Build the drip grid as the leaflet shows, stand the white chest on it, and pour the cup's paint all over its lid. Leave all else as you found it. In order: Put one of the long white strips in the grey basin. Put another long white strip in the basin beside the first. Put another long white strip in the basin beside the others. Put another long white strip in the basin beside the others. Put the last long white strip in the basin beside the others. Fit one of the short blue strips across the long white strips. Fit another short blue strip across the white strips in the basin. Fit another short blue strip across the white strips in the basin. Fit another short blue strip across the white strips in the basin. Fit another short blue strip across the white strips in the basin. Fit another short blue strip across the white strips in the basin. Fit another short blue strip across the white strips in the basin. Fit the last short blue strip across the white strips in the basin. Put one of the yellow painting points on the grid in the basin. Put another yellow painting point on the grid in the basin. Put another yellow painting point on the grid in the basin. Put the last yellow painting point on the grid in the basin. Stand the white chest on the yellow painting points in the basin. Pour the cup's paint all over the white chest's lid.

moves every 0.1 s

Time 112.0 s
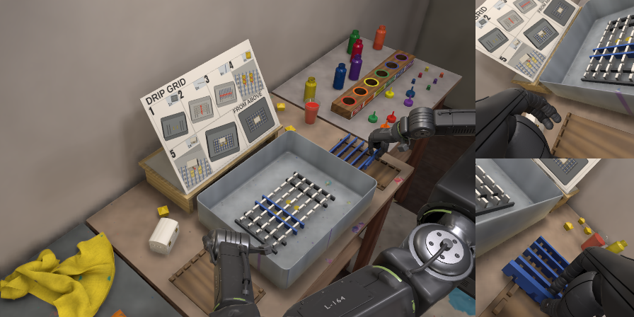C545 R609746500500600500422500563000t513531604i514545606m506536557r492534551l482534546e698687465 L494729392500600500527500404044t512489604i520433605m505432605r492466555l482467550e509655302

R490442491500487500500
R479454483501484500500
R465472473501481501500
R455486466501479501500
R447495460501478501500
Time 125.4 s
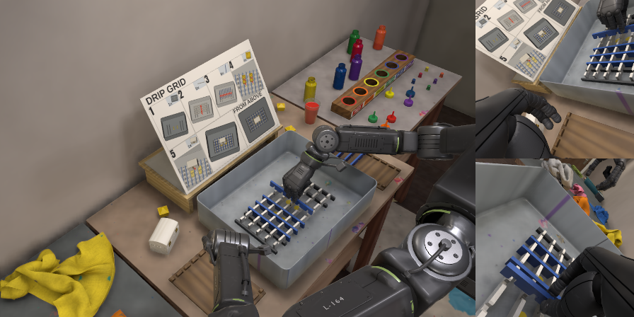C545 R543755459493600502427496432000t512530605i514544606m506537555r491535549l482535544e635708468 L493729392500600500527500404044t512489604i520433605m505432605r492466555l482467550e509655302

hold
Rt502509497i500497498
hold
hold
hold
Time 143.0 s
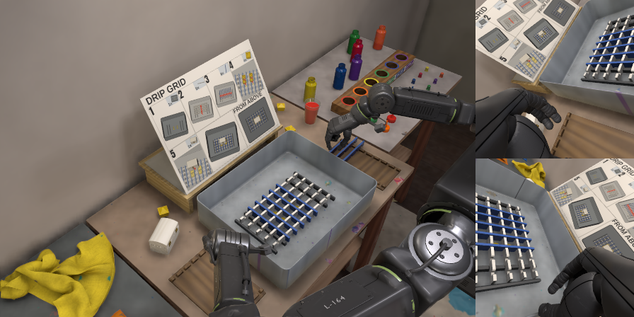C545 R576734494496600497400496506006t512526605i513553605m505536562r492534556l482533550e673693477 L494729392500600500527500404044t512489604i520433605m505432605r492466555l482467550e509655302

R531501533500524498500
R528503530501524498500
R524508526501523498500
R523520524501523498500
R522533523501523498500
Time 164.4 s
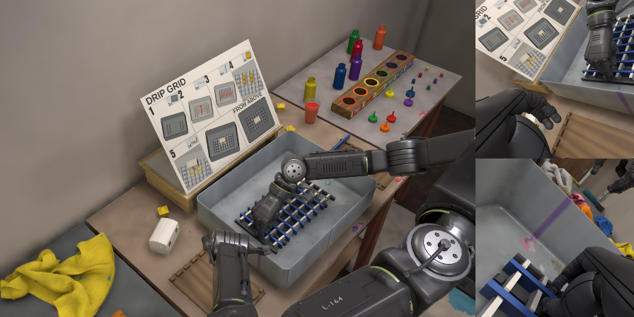C545 R520762436491599493430489429001t514530604i513551605m506537554r491535548l481535544e612708454 L493729392500600500527500404044t512489604i520433605m505432605r492466555l482467550e509655302

R505468505500503500500t498488501i499506499m500499504r500498506e507493517
R508462509500507500500t499496501i500500501m500498504l500499502
R512454517499514499500t500501500m500499504r500500503l500500501
R517449523499518498500t500503500m500499503r500500502l500500501
R523450532499521498500l500500502
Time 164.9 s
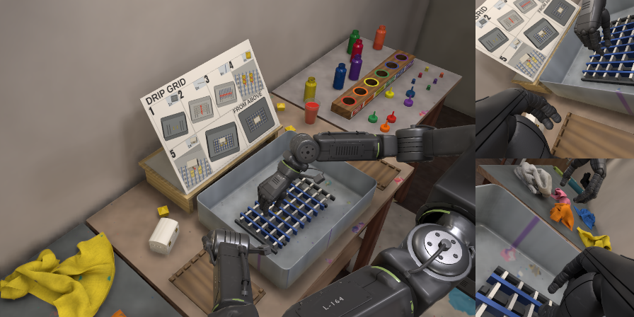C545 R525744442491599494419490442007t512525604i513553606m506536560r491534554l482533547e619705463 L493729392500600500527500404044t512489604i520433605m505432605r492466555l482467550e509655302

R528456539500521498500t500502500m499500502r500500502
R532470544500521498500
R534482547500522498500l501500501
R537493550499522498500m500501501
R539497553499521498500
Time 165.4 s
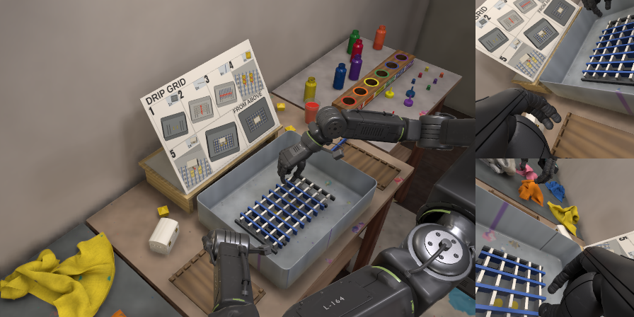C545 R539734461493600497405492471006t512526604i513553606m505536562r491534555l482533549e635703473 L494729392500600500527500404044t512489604i520433605m505432605r492466555l482467550e509655302

R541499556500520498500l500500501
R542500556500520498500
R543500556500520498500
R543500556500520498500
R542499556500520498500
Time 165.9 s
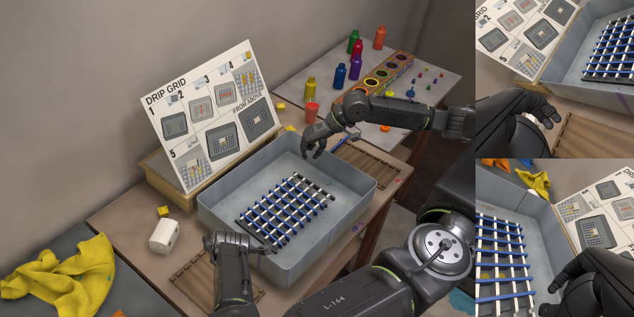C545 R556734485494600498400494500006t512526604i513553606m505536563r491534555l482533550e654699477 L494729392500600500527500404044t512489604i520433605m505432605r492466555l482467550e509655302

R542499557500520498500
R542500557500520498500
R541500556501521498500
R539503552501521498500
R534507546501522498500
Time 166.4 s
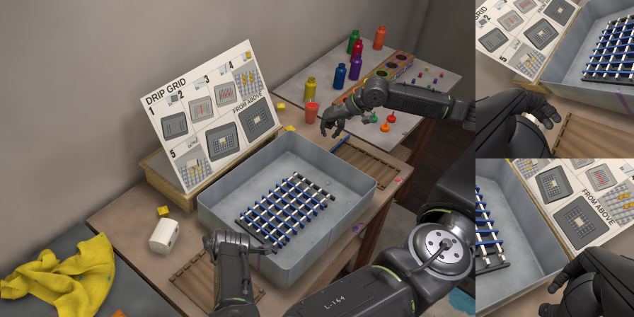C545 R574735509497600499405497530006t512526604i513553606m505536563r491534555l482533550e667694479 L494729392500600500527500404044t512489604i520433605m505432605r492466555l482467550e509655302

R529521539500523498500
R524533534500523498500
R518544525500522498500
R512546518501521498500
R507540511501518498500
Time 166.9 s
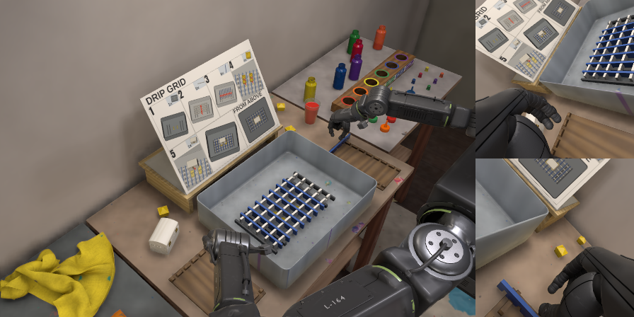C545 R583750522499600499420500559006t512526604i513553606m505536563r491534555l482533550e669697476 L494729392500600500527500404044t512489604i520433605m505432605r492466555l482467550e509655302

R505531506501514499500
R502518503
R501509500501504500500
hold
R501500499
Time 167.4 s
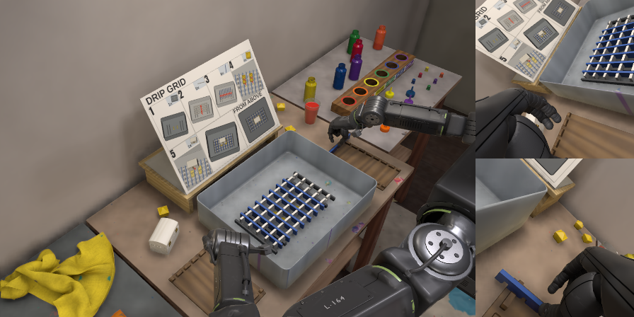C545 R583756523500600500426500567006t512526604i513553606m505536563r491534555l482533550e667701473 L494729392500600500527500404044t512489604i520433605m505432605r492466555l482467550e509655302

R501499499500500500500
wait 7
R500507500
R499514500
R499518500
R500517499
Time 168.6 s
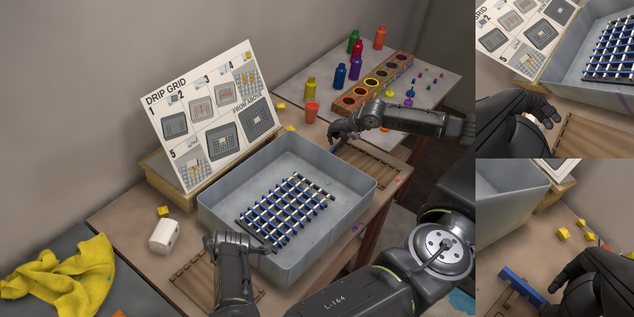C545 R583760523500600500426500567006t512526604i513553606m505536563r491534555l482533550e666702473 L494729392500600500527500404044t512489604i520433605m505432605r492466555l482467550e509655302

R501512499
hold
hold
Rt500502500i500496500
Rt500505500i500494500
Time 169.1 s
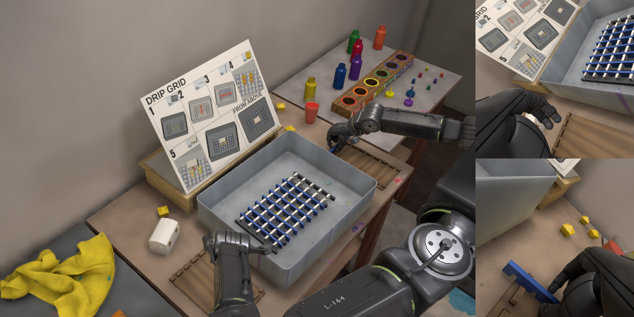C545 R583763523500600500426500567006t512526604i513553606m505536563r491534555l482533550e665704472 L494729392500600500527500404044t512489604i520433605m505432605r492466555l482467550e509655302

hold
Rt500504500i501493500
Rt500504500i501494499
hold
Rt501505499i501494498m500500499
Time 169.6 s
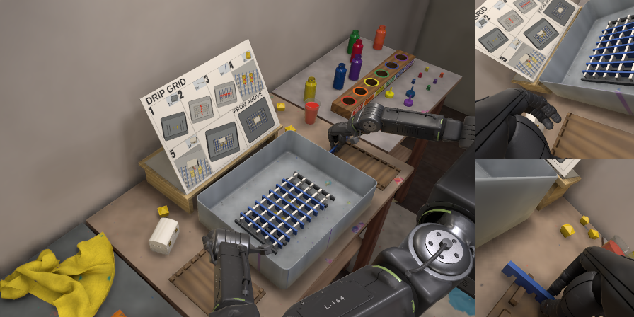C545 R583763523500600500426500567000t512530605i514545606m505536563r491534555l482533550e665704472 L494729392500600500527500404044t512489604i520433605m505432605r492466555l482467550e509655302

Rt501509497i501494498m500500497r500500497l501500498
R501498499i501495498
R501490499t501508497i501496498m500500497
R501480500i501496498m500500497r500500498l500500498
R501468500500498500500e507486510
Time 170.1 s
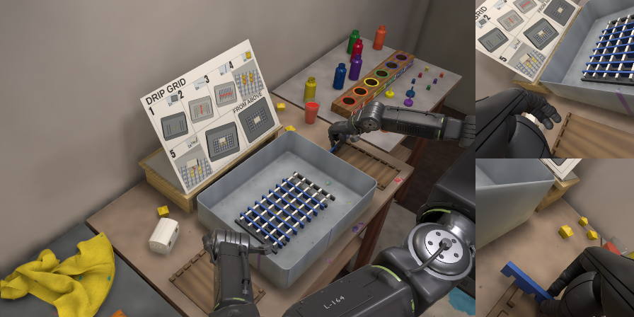C545 R583762523500600500426500567000t513530605i514544606m505537559r491534553l482533548e666703472 L494729392500600500527500404044t512489604i520433605m505432605r492466555l482467550e509655302

R501458500500496500500i500496498m500500497r500500498l500500498
R501448499500493500500
R500441497500490500500m500500498r500500498l501501498
R496443491500487501500
R493452484500484501500
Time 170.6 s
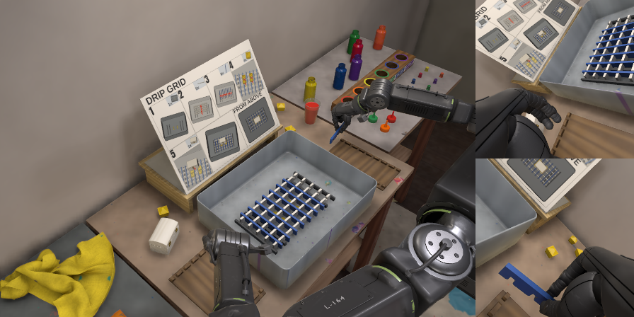C545 R583739522500600501419499559000t512529605i514543605m505537556r491534550l482534545e670694478 L494729392500600500527500404044t512489604i520433605m505432605r492466555l482467550e509655302

R490469478501481501500
R488482475501478501500i501497498m500501499r500501499
R487493471501477501500
R485497468500477501500
R484499465500477501500
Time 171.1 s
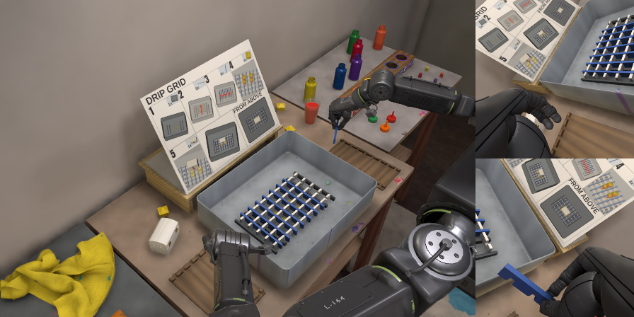C545 R577731512498600502405498531000t512529605i514543605m505538555r492535549l482534545e670691479 L494729392500600500527500404044t512489604i520433605m505432605r492466555l482467550e509655302

R483500464500477501500
R483500464501477501500
R483500464501477501500
R483500465501477501500
R484500466501477501500
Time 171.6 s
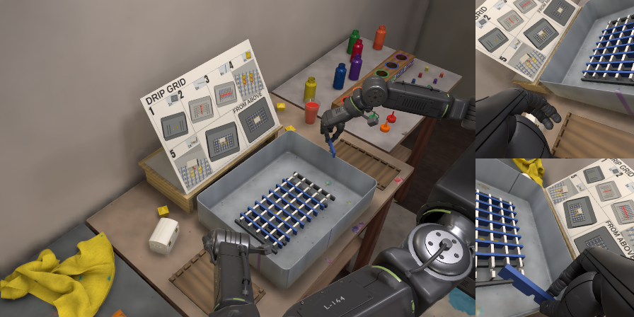C545 R570731498497600502400497501000t512529605i514543605m505538554r492535549l482534545e666693479 L494729392500600500527500404044t512489604i520433605m505432605r492466555l482467550e509655302

R485502468500477501500
R487503470500477501500
R488508472500477501500t502509497i500497498
R489514473501476501500
R490525475501477501500
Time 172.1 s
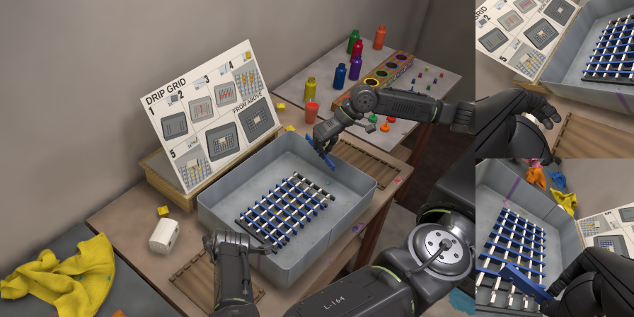C545 R563733485495600502406496467000t513529605i514543605m505538554r492535549l482534545e658696479 L494729392500600500527500404044t512489604i520433605m505432605r492466555l482467550e509655302

R491536478501477501500
R494544482501478501500
R497545486501479501500
R499539490501483501500
R500530493501487501500
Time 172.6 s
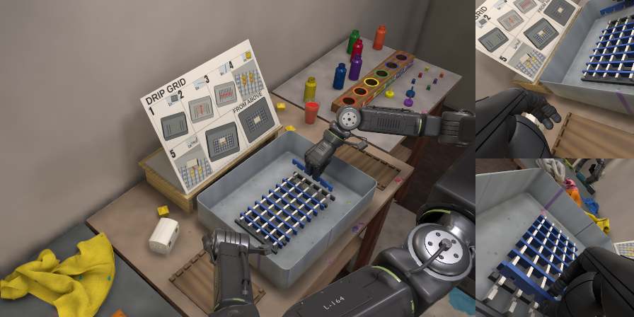C545 R560751477493600501423495436000t513529605i514543605m505538554r492535549l482534545e650702475 L494729392500600500527500404044t512489604i520433605m505432605r492466555l482467550e509655302

R500518496501492500500
R501508498500496500500
hold
hold
hold
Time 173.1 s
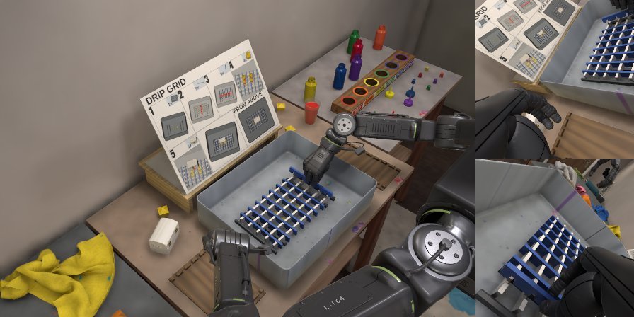C545 R559756476493600501428495431000t513529605i514543605m505538554r492535549l482534545e648704474 L494729392500600500527500404044t512489604i520433605m505432605r492466555l482467550e509655302

R501501499500501499500
R500503498501501498500
R500506498501501497500
R500507499500501498500
R501508499
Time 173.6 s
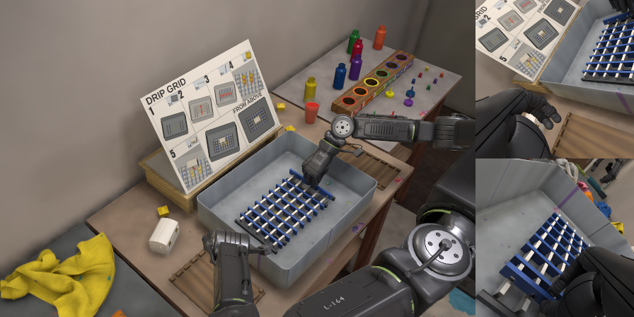C545 R559758475496600501427498432000t513529604i514543605m505538554r492535549l482534545e647704474 L494729392500600500527500404044t512489604i520433605m505432605r492466555l482467550e509655302

R501508500
R501508500
R501508500
hold
hold
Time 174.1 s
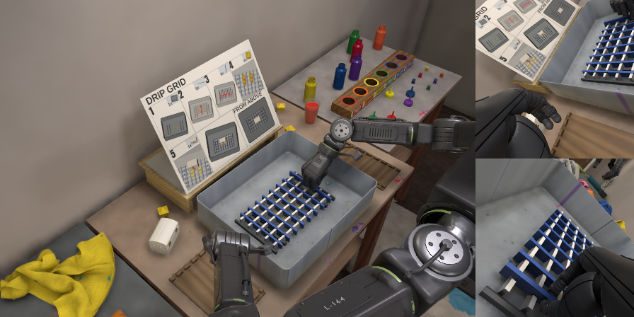C545 R559761475496600501427497432000t513530604i514544605m505538554r492535549l482534545e646705473 L494729392500600500527500404044t512489604i520433605m505432605r492466555l482467550e509655302

hold
R501504500499500499500t502512496i501495498m500500501
R501507500t503519492i502488494
R501509500497499498500t504526488i504481490m500499500r500501499l500500499
R500508500m500500499
Rm500500498r500501498
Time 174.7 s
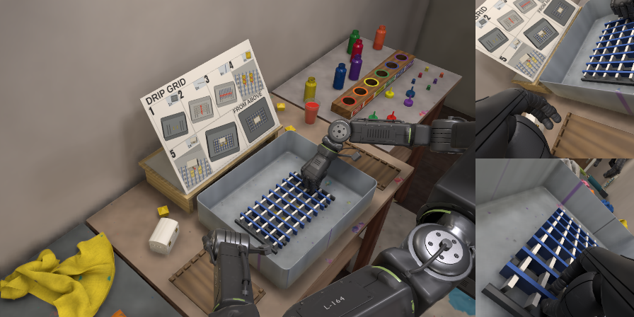C545 R559763475497600498427497431000t513531604i514543605m505537555r492536549l482534544e644706472 L494729392500600500527500404044t512489604i520433605m505432605r492466555l482467550e509655302

Rt504524490l500501499
Rt504524489
hold
hold
Rt502513496i502490496
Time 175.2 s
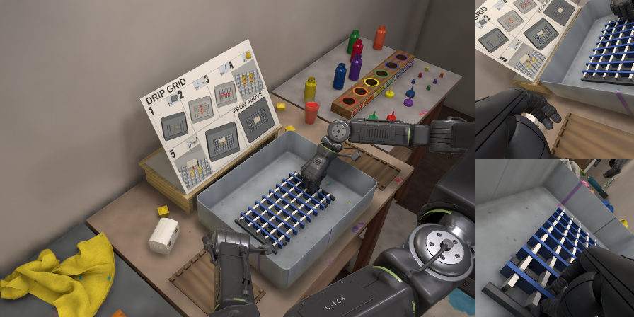C545 R559763475497600498427497431000t513531604i514543605m505537553r492536547l482535543e644706472 L494729392500600500527500404044t512489604i520433605m505432605r492466555l482467550e509655302

Rt500501500i500501500
R501502499t500499500
R501501499t500499500i499502500
Rt500499499i499504500
R501498499t500499499i499505500
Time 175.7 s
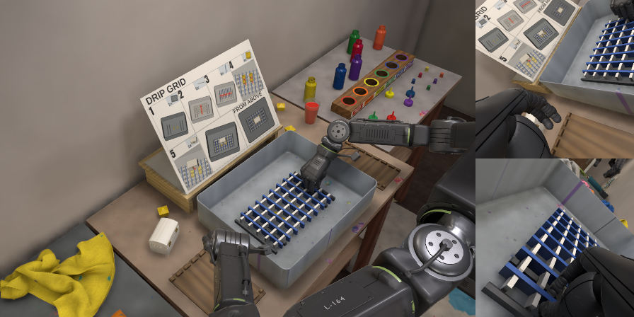C545 R559764475498600498427497431000t513527605i514543604m505537553r492536547l482535543e644706472 L494729392500600500527500404044t512489604i520433605m505432605r492466555l482467550e509655302

R501491499t500497499i498511501m500500502r500500501l500498502
R501481499i498512502
R502469500500502500500t500493500i498518501m500499506r500498505l501498503
R504460502500504500500t500489501i500515500m500500504r500499503l501499504e511485512
R507450504500508500500t500486501i500513500m500501504
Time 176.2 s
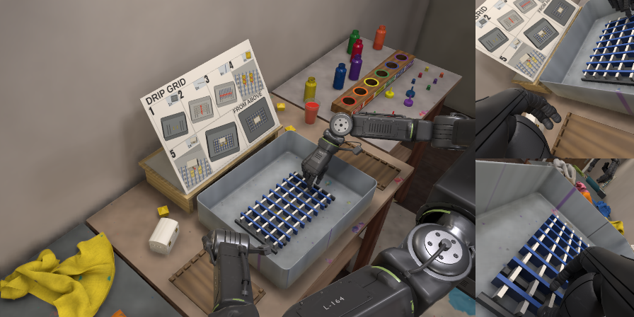C545 R559755475498600498426497433015t513520604i512560605m505537558r492534551l482533546e647703474 L493729392500600500527500404044t512489604i520433605m505432605r492466555l482467550e509655302

R512443507500510499500t500491500m500501503r500498503
R522444513500513499500t500495500m500499503r500498503l500500502
R532450520500514499500m500499503
R543464528500515499500
R551478533500515499500r500501501l500500501
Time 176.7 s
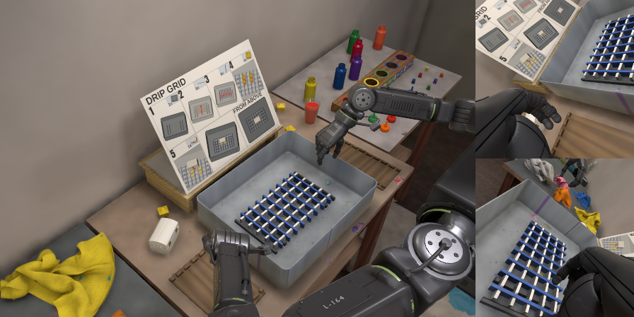C545 R569733482498600499415498447029t513511605i513568605m505537562r492533554l482533549e660693480 L494729392500600500527500404044t512489604i520433605m505432605r492466555l482467550e509655302

R555488536500514499500
R556493537500514499500
R556494536500513499500
R553495534500512499500r500500501
R546496529500510499500
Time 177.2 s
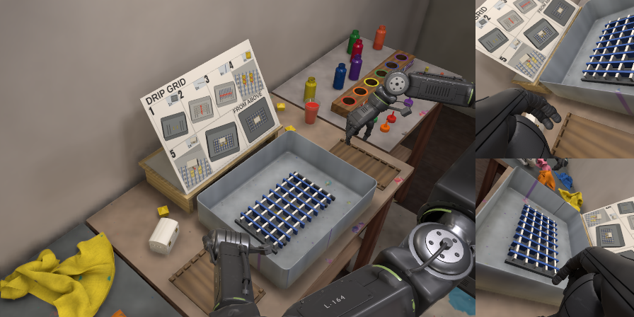C545 R593729497499600500406499466029t513511605i513568605m505537563r492534555l482533550e682682479 L494729392500600500527500404044t512489604i520433605m505432605r492466555l482467550e509655302

R536496523500508499500
R522497514
hold
R503500501501501500500
hold
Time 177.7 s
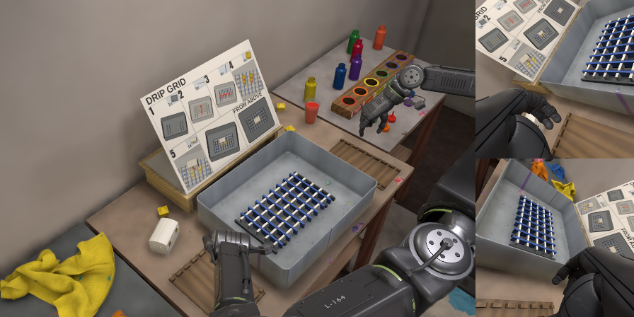C545 R602729503500600500404500473029t513511605i512568605m505537563r492533556l482533550e688676478 L494729392500600500527500404044t512489604i520433605m505432605r492466555l482467550e509655302

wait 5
R501500499
hold
hold
B503499500
B511496500
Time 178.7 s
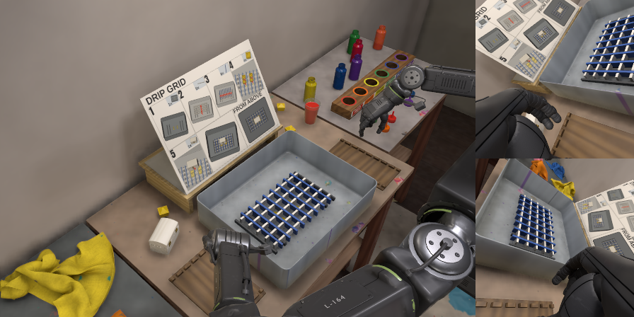C545 R602729503500600500404500473029t513511605i513568605m505537563r492533556l482533550e689676478 L494729393500600500527500404044t512489604i520433605m505432605r492466555l482467550e509655302

B523492500
B535488501
B545485501
B552483501
B556482501
